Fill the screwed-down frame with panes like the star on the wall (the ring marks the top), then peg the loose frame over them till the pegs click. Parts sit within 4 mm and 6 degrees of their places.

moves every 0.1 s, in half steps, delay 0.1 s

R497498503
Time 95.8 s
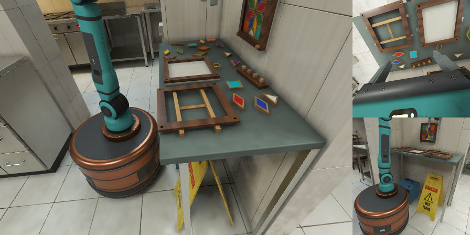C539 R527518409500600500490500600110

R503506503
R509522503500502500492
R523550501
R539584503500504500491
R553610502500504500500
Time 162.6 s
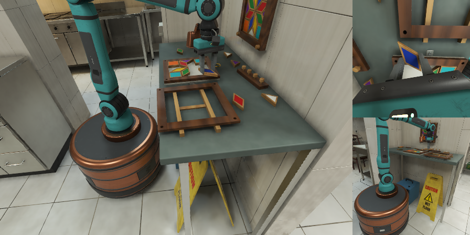C539 R527581426500600500408500460039

R403496618500456500500
R403496618501456502500
R404498616501456502500
R411502605501460502500
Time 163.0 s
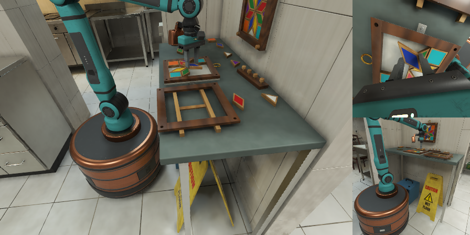C539 R512581445500600499421500439039

R425510590502466499500
R445516565502474499500
R468518539
R484514517
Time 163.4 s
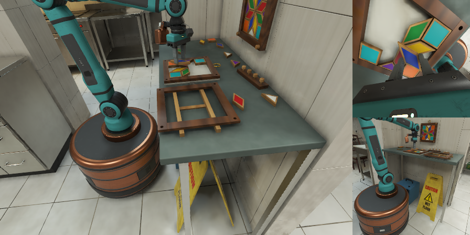C539 R501582459500600500433500426039

hold
hold
hold
R498498501
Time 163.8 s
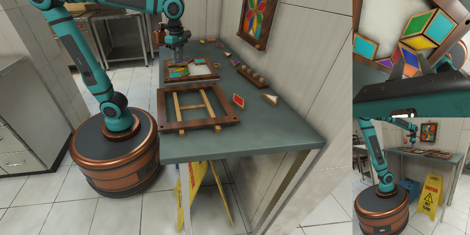C539 R500584460500600500434500424039

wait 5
R497500499
hold
hold
hold
R499502498500498500500
R499506498
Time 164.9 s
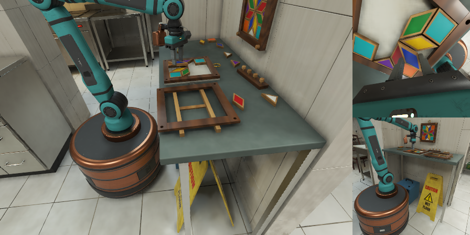C539 R500584460500600500435500424039

R499512498
R498514501
R498516501
R498514501
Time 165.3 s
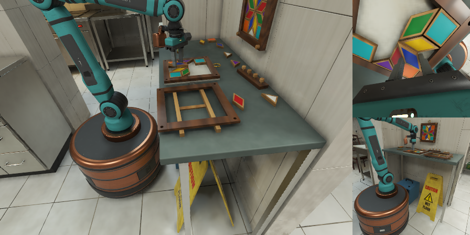C539 R500587460500600500435500424039

R498510501
R497506499500498500510
R497502499500498500504
hold
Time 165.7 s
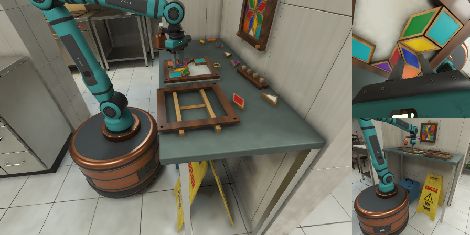C539 R500588460500600500436500424043

hold
R498496501
R499488504
R499478511500502500500
R500472534500504500503
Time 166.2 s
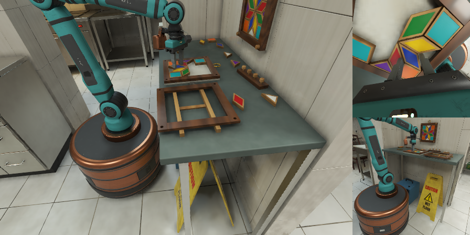C539 R500588460500600500436500423043

R503470562500506500504
R504476599500508500500
R506486626500510500503
R505494643500512500500
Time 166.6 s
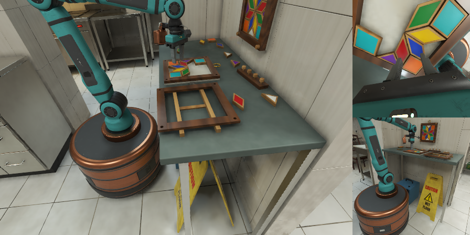C539 R501584470500600500433500426050

R505498649502512499500
R505498651502512499500
R505498651502512499504
R506498653502512499500
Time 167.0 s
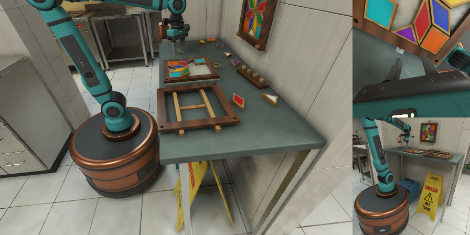C539 R502583493500600499428499430054

R505500651502512499500
R505502639502512499500
R504508620502510499500
R503510585
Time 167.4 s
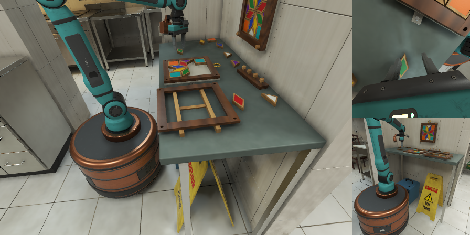C539 R503584517500600499424499435054

R501512552503504501503
R499508523
hold
R499500503502500499500
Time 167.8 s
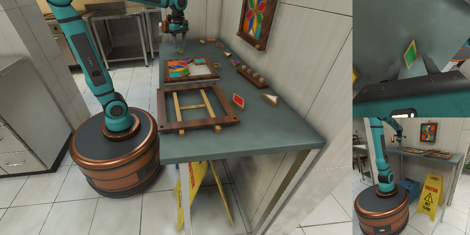C539 R503586525500600499422499437057

hold
hold
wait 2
R498504501
R498512501
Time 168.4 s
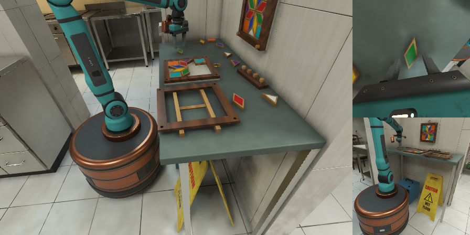C539 R504586526500600500422500437057

R499520503
R499524503
R499524503
R498520501
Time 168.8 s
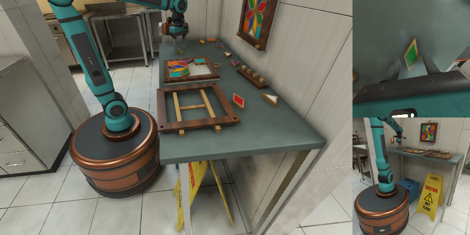C539 R504590526500600500422500437057

R498514501
hold
hold
R497500499
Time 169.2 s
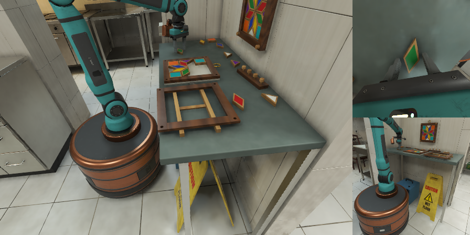C539 R504592526500600500422500437057

R497498499500500500460
R497498499500500500460
R497498499500500500460
R499498498500500500490
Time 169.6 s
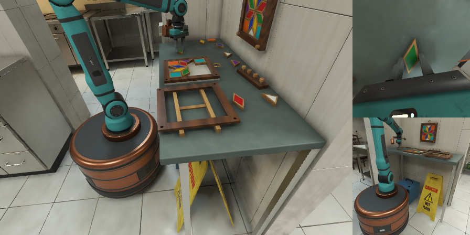C539 R503592526500600500422500437039

R499492498500500500490
R499482498500500500490
R499464496
R500446492
R505440475500506500500
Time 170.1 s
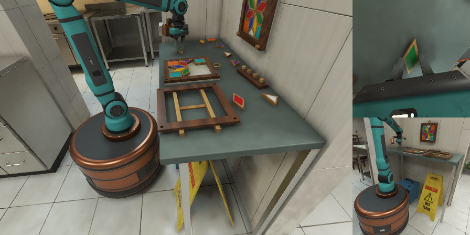C539 R504589526500600500422500437039

R511448448500516500500
R518464417500526500500
R522480388499532498500
R527490372499536498500
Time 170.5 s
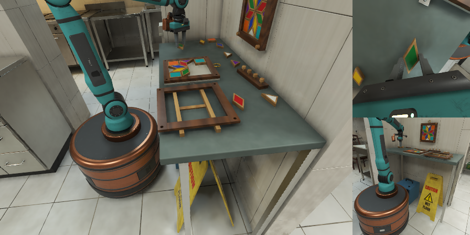C539 R505582520499600500418500442039

R529496363497540499500
R530498361498540501500
R530498361498542501500
R530498361497540499500
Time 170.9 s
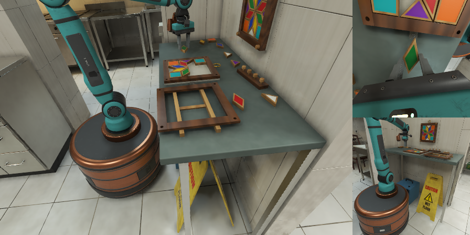C539 R510581497500600501407500463039

R530498361497540499500
R527504372497536499500
R523512392498532501500
R516518424498522501500
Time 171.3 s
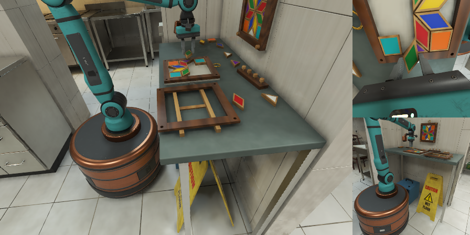C539 R515581475500600501401500484039

R509518455
R502514480499506498500
hold
hold
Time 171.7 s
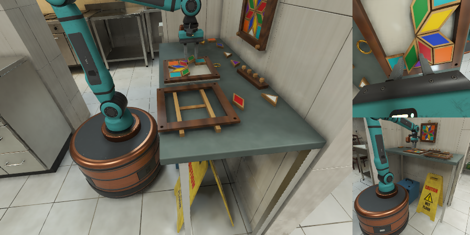C539 R517584468500600500400500491039

hold
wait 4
R498502501
R498506501
R498512501
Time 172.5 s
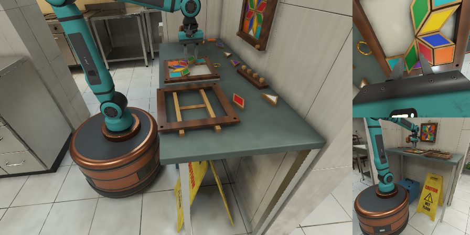C539 R517584468500600500400500492039

R498516501
R498516501
R499514503
R499510503
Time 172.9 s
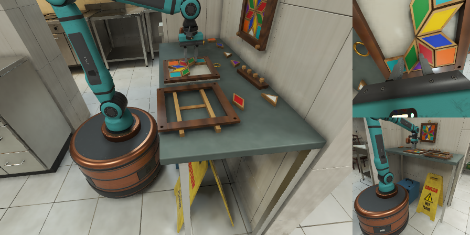C539 R517587468500600500400500492039

R498506501500500500510
R498502501500500500505
hold
hold
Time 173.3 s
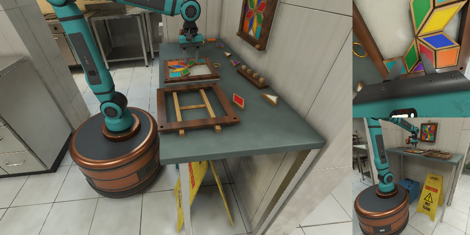C539 R517588468500600500400500492044

hold
R497488499
R494480502500500500526
R486470509498502501500
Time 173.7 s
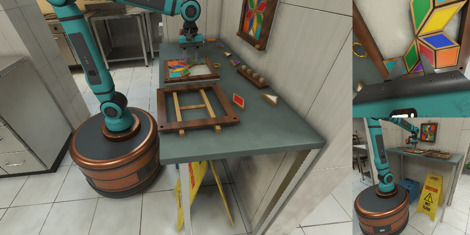C539 R517587468500600500400500492050

R481468520498502501532
R502474539494502500500
R532482555491504499500
R569492567489506499500
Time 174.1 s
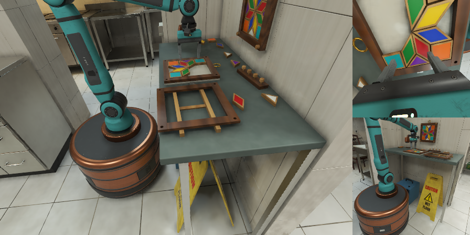C539 R517583473500600497400500493082

R594498573487506500500
R609498575489506499500
R617498573491504499500
R621498567493504498500
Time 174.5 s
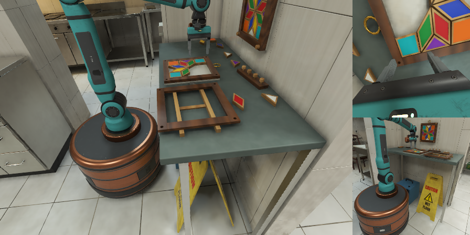C539 R533583484500600491400499497082

R623500560
R621500552
R614502542
R597504530
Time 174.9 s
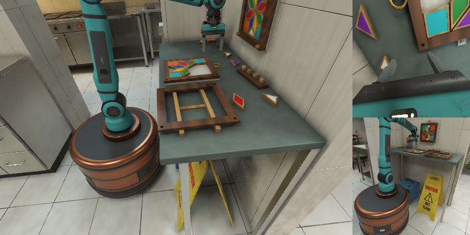C539 R553583493500599489400500498082

R582506521
R567508513
R557508507
R545506505
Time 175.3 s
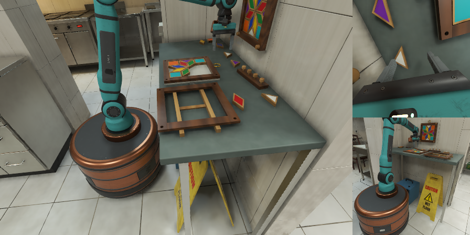C539 R565585496500599489400500498082

R532504503
R517500501
hold
hold
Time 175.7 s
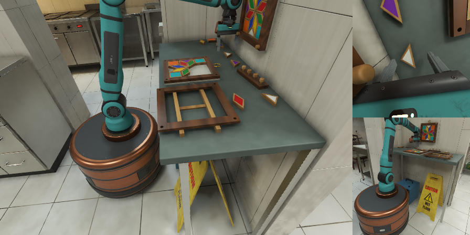C539 R569586497500599489400500498082

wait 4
R498506501
R498512501
R499520503
R499524503500498500500
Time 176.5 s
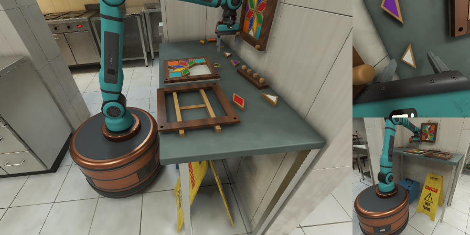C539 R569587497500599489400500498082

R499524503
R498520501
R497514499
hold
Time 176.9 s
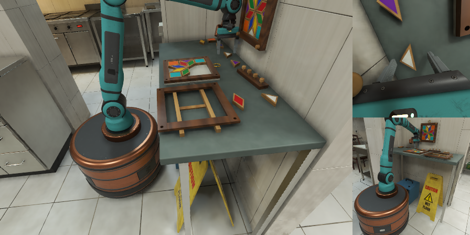C539 R569591497500599489400500497082

hold
hold
R500498500500500500460
R500498500500500500460
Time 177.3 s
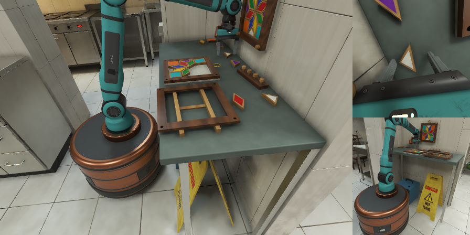C539 R569592497500599489400500497082

R500498500500500500460
R497498499500500500460
R497496499500500500460
hold
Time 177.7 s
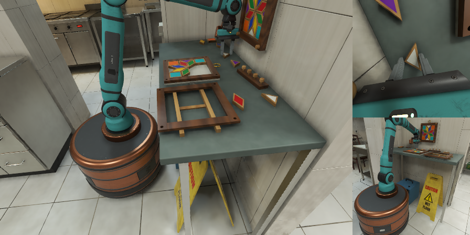C539 R569592497500599489400500497039

R497492499
R496482499
R485464498
R470444497
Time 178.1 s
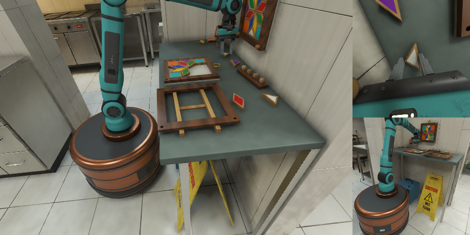C539 R569590497500599489400500497039

R452430494
R436424490
R420430485
R406444479
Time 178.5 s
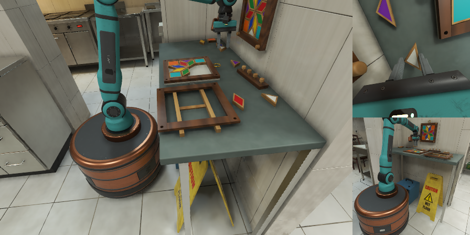C539 R560579496500599489400500497039

R389462467
R379480454
R373490441
R372494431
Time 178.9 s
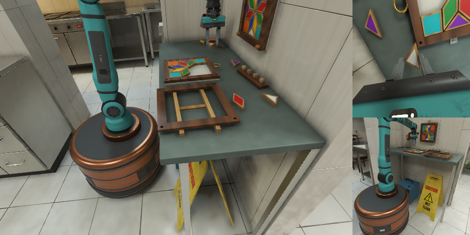C539 R542574490501599489400500497039

R374496424500498500500
R374498420
R376498417500496500500
R376498417
